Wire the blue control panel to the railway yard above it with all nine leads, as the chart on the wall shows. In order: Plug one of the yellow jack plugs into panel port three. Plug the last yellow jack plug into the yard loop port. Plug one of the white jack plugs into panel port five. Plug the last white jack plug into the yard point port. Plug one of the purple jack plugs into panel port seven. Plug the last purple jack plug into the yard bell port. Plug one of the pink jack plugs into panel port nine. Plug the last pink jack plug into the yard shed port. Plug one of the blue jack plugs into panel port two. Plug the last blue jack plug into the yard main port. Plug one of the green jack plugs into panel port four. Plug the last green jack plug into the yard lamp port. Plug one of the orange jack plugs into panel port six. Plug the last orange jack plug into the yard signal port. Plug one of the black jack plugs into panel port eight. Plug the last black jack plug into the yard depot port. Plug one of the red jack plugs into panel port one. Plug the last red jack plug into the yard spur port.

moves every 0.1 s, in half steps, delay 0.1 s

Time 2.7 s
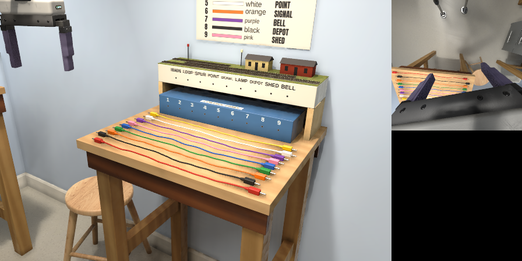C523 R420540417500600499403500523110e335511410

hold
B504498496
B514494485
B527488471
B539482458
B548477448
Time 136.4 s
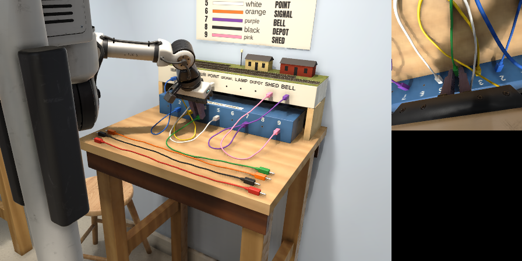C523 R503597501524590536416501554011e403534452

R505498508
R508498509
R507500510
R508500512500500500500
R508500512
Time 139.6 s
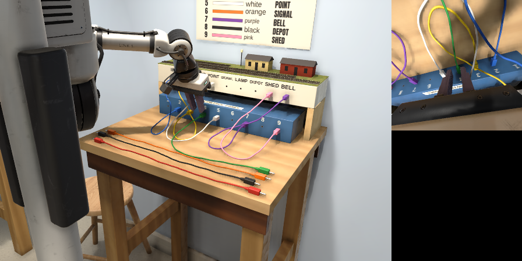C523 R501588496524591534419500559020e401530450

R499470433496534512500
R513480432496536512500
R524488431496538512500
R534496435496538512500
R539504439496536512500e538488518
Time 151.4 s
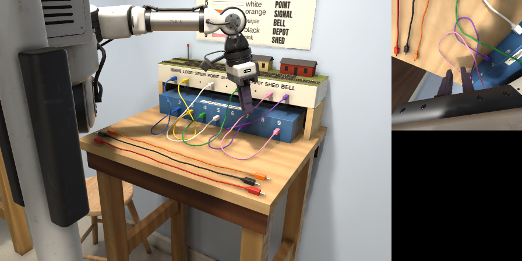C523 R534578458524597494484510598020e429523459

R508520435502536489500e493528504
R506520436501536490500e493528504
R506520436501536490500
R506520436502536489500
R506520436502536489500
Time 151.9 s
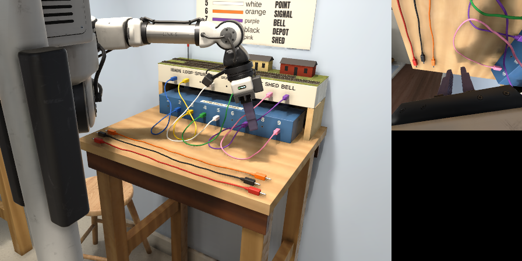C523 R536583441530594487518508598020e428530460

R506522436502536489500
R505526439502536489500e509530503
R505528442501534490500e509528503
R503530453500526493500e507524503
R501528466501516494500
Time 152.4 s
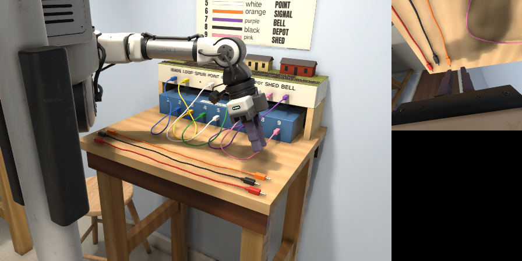C523 R537590423535591478551501586020e430539461

R501518483501508497500
R501506494
hold
hold
hold
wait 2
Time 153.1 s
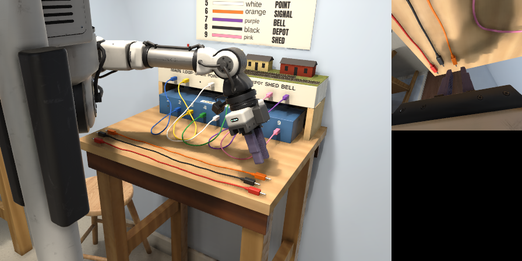C523 R538593420535591476556500583020e430541461

R501522497500498500500
R499544496500496500500
R499548496500496500500
R499540498
R500522500
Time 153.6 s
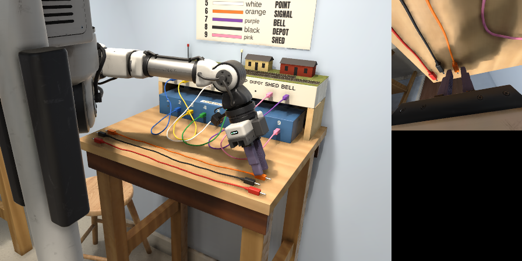C523 R537602419535591477554500584020e430546461

R500508500
hold
R500500500500500500480
Re500494500
hold
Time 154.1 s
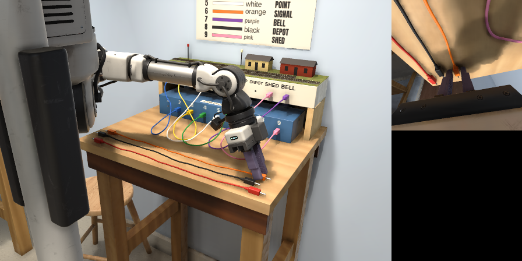C523 R538603419536591477554500584019e431547461

hold
hold
hold
R500472500500496500500
R500442500500490500500
R499430506500478500500e496452498
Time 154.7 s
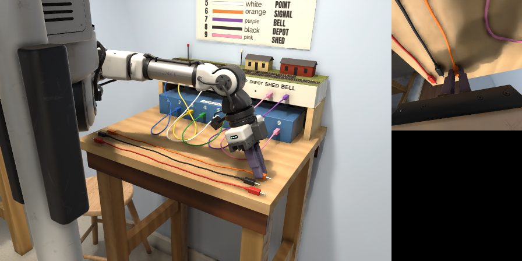C523 R538599419536591478552500585011e430543461

R500432512500468500500
R497436521500464500500
R493440533500462500500
R487450547500462500500
R484460556500462500500e466468489
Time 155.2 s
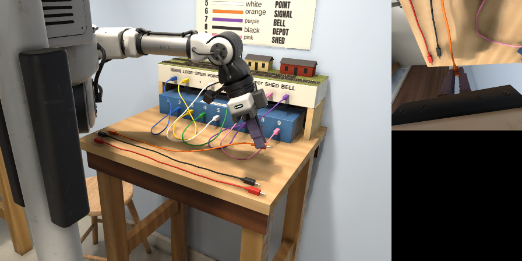C523 R537584424540591488528500596011e427533460

R481472563500462500500e463474488
R479482566500462500500e465478487
R477488568500462500500e468482488
R477492568500462500500e471486488
R478492569500462500500e473486489
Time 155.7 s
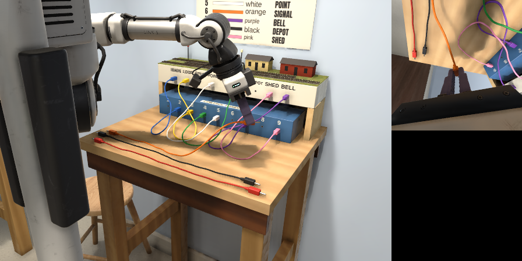C523 R531576440542591502493501600011e418527457

R478492569500462500500e479486490
R477490568500464500500e483482489
R476492569500462500500
R476492569500462500500
R476492569501462502500
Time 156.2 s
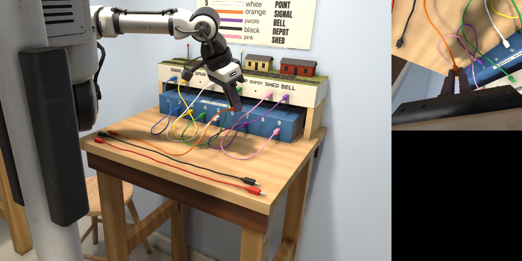C523 R525574460538591517455502589011e412523454

R476492569501462502500
R476492566500462500500e498482494
R476492566500462500500e497484495
R477496568500464500500e503488498
R478510565500464500500e506494501
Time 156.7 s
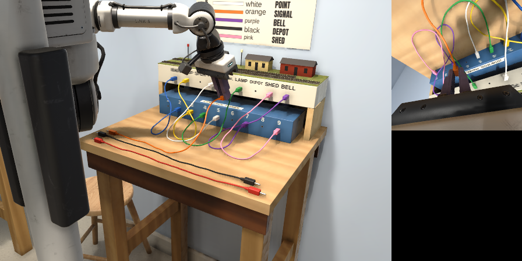C523 R519572477530591528430502571011e411519452

R481528555500468500500
R489546538503480501500
R495558522
R500564512e503530508
R505564504e508530509
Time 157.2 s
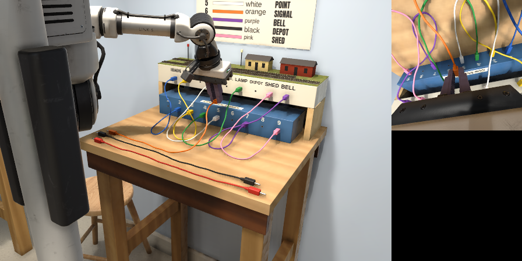C523 R515583490523591534416501554011e413524454

R523552495e520524513
R538538485e534518516
R538532485e536516515
R528532491e528512510
R515520497e513510506
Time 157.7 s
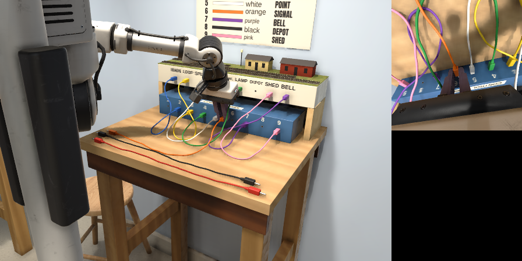C523 R522594488523591534416501554011e419529457

Re506502501
R502498499
hold
hold
hold
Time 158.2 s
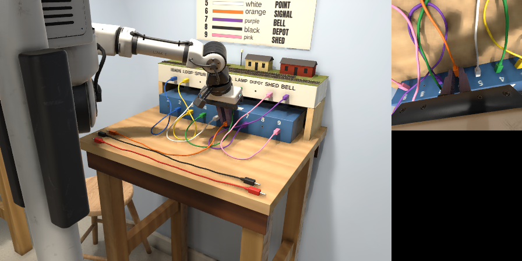C523 R524597487523591534416501554011e421529458

hold
R501500502
R504500502
R508500504
R507500507
R507500510
R507500510
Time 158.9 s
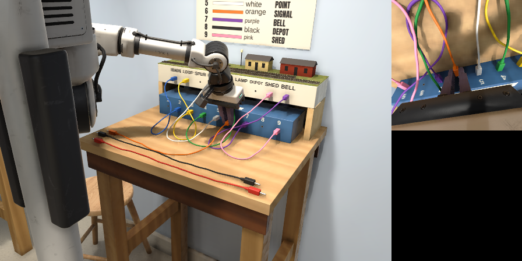C523 R525597488523591534416501554011e422530458

R507500510
R508500509
R509500511
R509500511
R510500512
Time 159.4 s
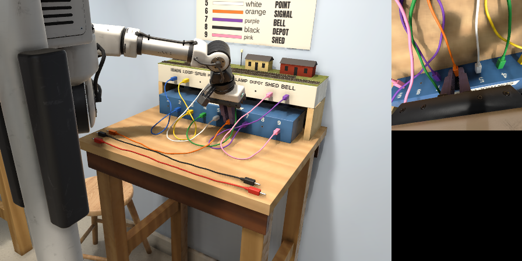C523 R526597491522592533416501554011e424530459

R513500516
R509500511
R505500504
R503500501
R501500497
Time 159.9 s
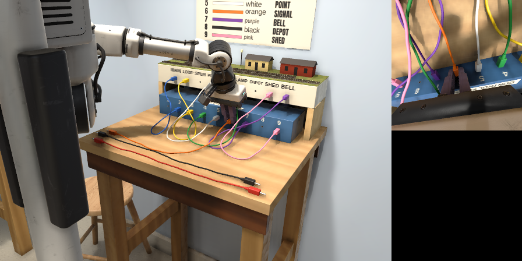C523 R527597492522592534415501553011e425531459

hold
hold
R502500499499502498514
R502500499499502498509
hold
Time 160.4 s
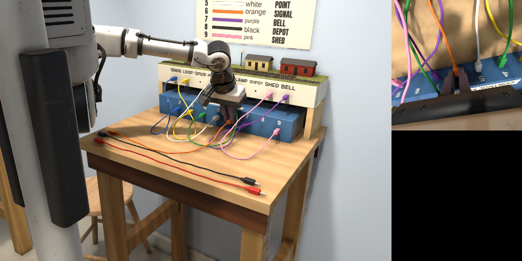C523 R527597492523591534416501554011e424531459

hold
hold
hold
hold
hold
R487480480
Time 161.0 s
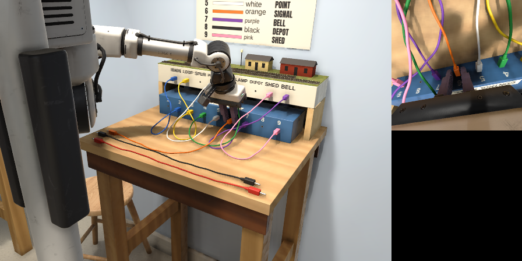C523 R527597491524591534416502554020e424531459

R473458458498498501500e472464487
R462448449497488499500
R454452451494478499500
R445462460490470499500
R439468468487464499500e460472479
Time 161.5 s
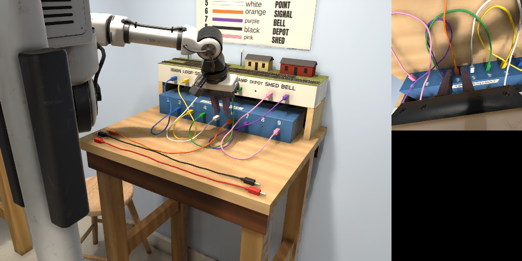C523 R516585480519592533409504542020e414523455

R431478478487462499500
R426488489489462498500
R424498497489462498500
R424504504487462499500
R423508507487464499500e453498471
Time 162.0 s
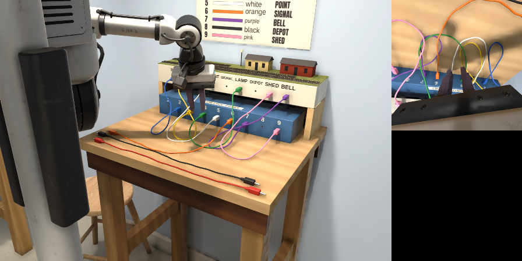C523 R497582477510595528401509507020e401521448

R424508509489464498500
R424508509490464499500
R424508509488462500500
R424508509487462499500e458504468
R424508509489464498500e458502465
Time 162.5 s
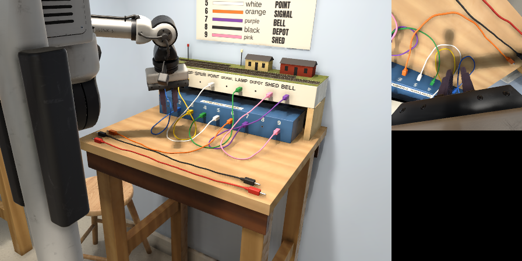C523 R477584480504598520404509473020e388522439

R424510509489464498500e460502464
R424510509489464498500
R426508508490462499500
R426508508490462499500
R426510508489464498500
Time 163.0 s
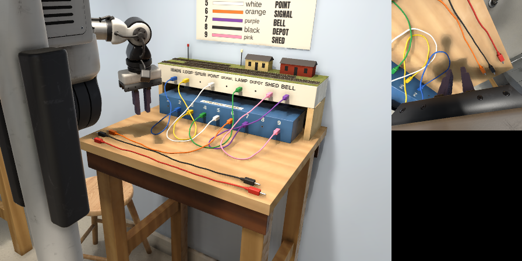C523 R459587482500599512417507444020e380523432

R427512509487464499500e473504470
R429516508487464499500e477502472
R433520508490464499500
R447526506493472500500
R464528504496484501500
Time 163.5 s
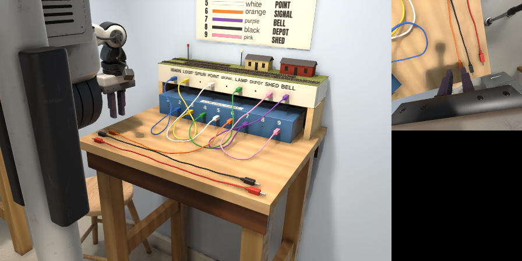C523 R440591484500600501440501420020e373525424

R481518503
R493506500500498500500
hold
hold
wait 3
R503514501
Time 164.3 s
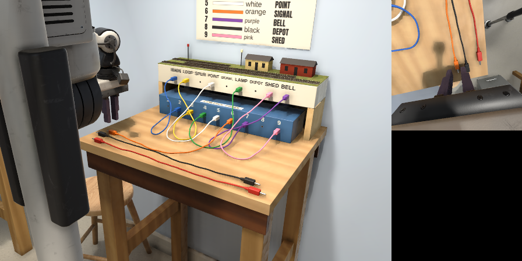C523 R436594484500600500444500417020e371527422

R506530501500502500500
R506540501
R503538501500502500500e501514504
R500532500500502500500
R500524500
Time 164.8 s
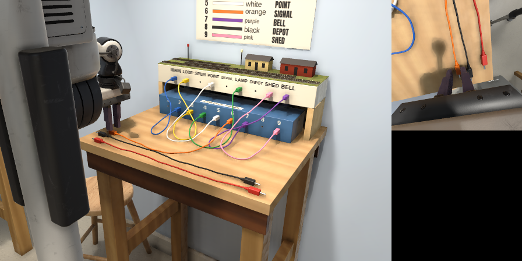C523 R437601485500600500443500418020e371531423

R499514498
hold
hold
R501500502500500500480
hold
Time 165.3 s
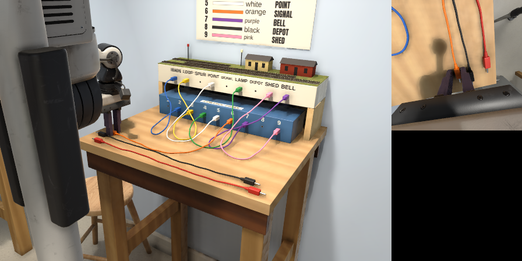C523 R437605484500600500443500418020e371533423

R500500500
hold
hold
hold
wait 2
R500468500500504500500
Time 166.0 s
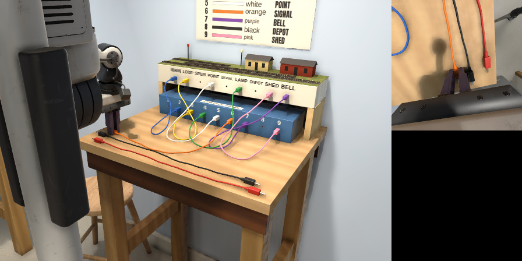C523 R437605485500600500443500418011e371533424

R503436501500510500500
R513422501500522500500e507460500
R525422502500534500500e517460511
R544432505500540500500e524470522
R560444508499540498500e533480536
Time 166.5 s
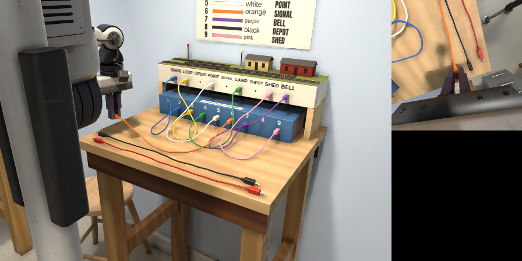C523 R440590485500600500431500428011e373525424

R573458509499540498500e542486546
R580470509500540500500e547490550
R583480510500538500500e554496553
R584484512500538500500e555498550
R586484511502540499500e558498548
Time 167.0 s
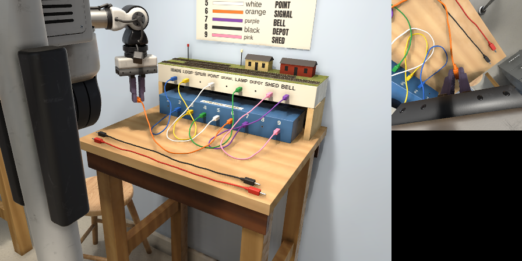C523 R459579487500600500409500458011e384522436

R586484511502540499500e561498546
R586484511500538500500e565496544
R585484509500538500500
R585482509500540500500
R583484510501540497500
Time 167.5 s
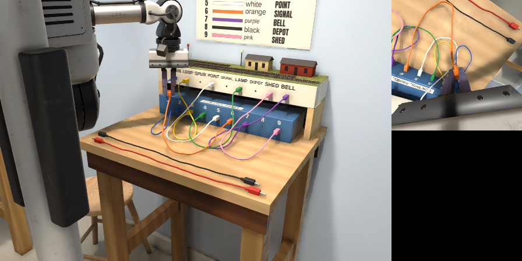C523 R482575490500600500400500493011e401521448

R584484512501540497500
R585486513500538500500e575496527
R586490518500538500500e581496526
R583496524502540499500e582504523
R574508536502540499500e577512519
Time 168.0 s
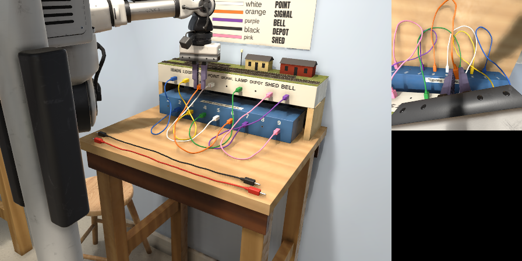C523 R505571493501600499404501529011e422521457

R562518543502536499500
R545522542502524499500
R527522535502512499500
R511514521
hold
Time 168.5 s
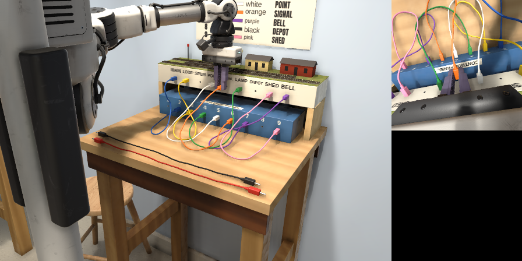C523 R520575504502600499416502554011e439526461

hold
R500498500
hold
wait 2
R501500502
R502500506
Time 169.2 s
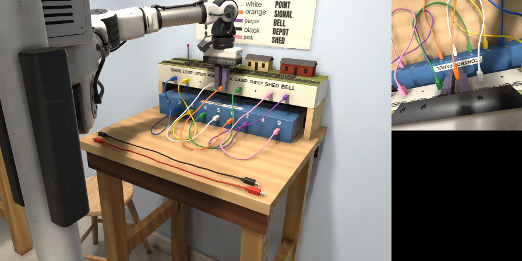C523 R520576504502600500416502554011e439526461

R503500508
R505500508
R507500507
R507500510
R507498510
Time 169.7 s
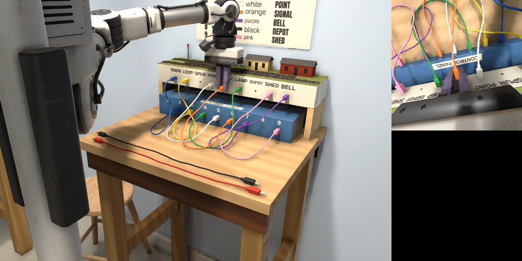C523 R521576506502600499416502554011e442526461

R508498512
R508498512
R508498512
R510498515502500499500
R511498517
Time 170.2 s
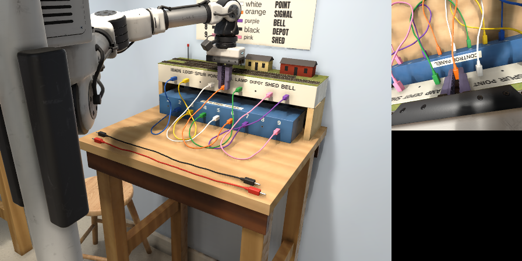C523 R522576508501600499416502554011e445527461

hold
R504498507
R501498502
R500498500
hold
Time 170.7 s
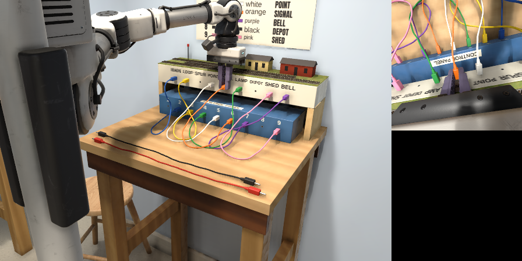C523 R522576508501600499416501554011e445527461

hold
R500498500502500499514
R500498500502500499509e497492499
hold
R500498500500500500500
R500500500
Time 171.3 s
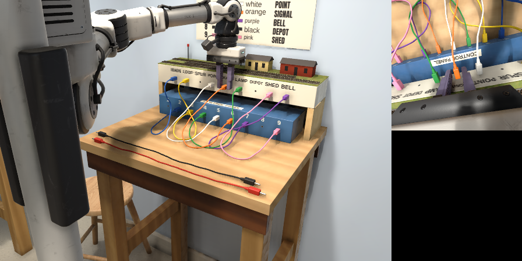C523 R522575508502600500416502554020e445526461

hold
hold
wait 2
R492480484502506499500
R486460464501512497500
R488462446500522493500
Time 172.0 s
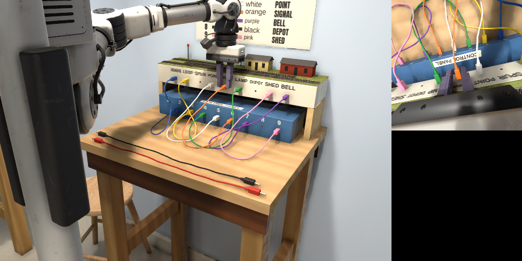C523 R521573506502600500417502556020e443525461

R497482433501532490500e449494495
R503500428502536489500e448498493
R505508427502536489500e457512497
R508514425501536490500e463520498
R511520426501536490500e471524500
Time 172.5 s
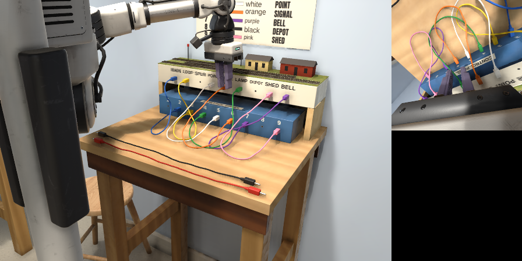C523 R521570488511599500438507578020e430524459

R509522427501536490500e473524499
R509520427501536490500e477522498
R509518427502536489500
R509518427502536489500
R509520427501536490500
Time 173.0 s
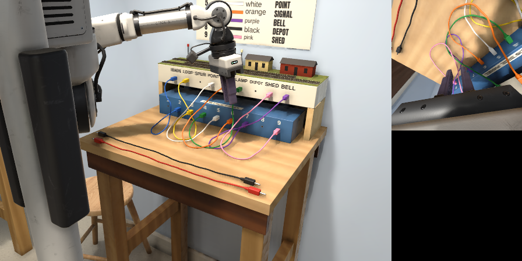C523 R524575468521598498467509594020e423530459

R511520426501536490500
R511520426501536490500e496526501
R509520427502536489500e497522499
R508520425502536489500
R508518425501536490500
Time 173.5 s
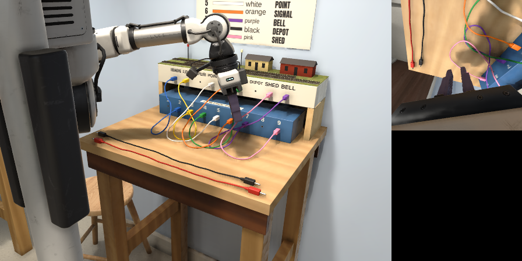C523 R527581446529595491505508600020e420539459

R509518427501536490500
R511520426502536489500
R508520425502536489500e513526501
R508522425501536490500e511522502
R508526428501536490500
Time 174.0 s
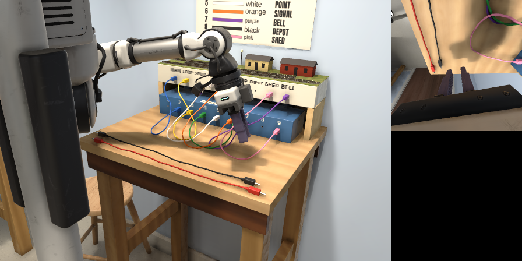C523 R529585428534593483535504594020e422546459

R508530432502534489500
R504532447503526493500
R503528465501516497500
R502518482499508498500
hold
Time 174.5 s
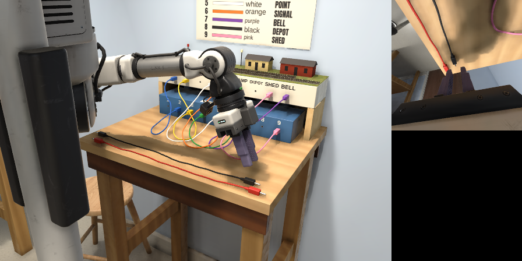C523 R530593414535591476556500583020e426553460

hold
hold
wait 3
R499514498
R499530496
R499538496500498500500
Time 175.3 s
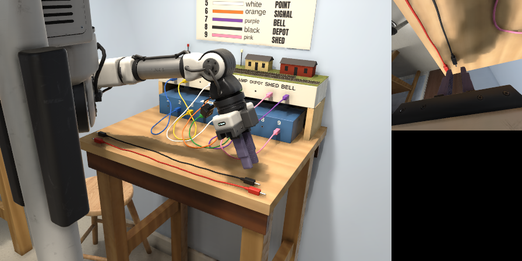C523 R530595414535591476556500583020e426555459

R499536498
R499530498e492510498
R499524498
R500512500
hold
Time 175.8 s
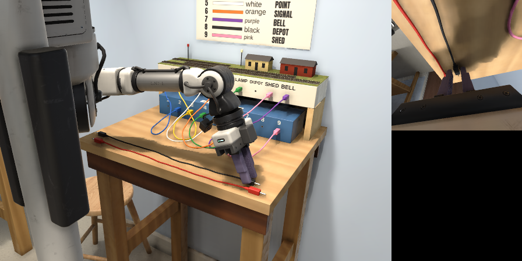C523 R530603413535591477555500583020e425558459

hold
R500500500500500500480
hold
hold
hold
hold
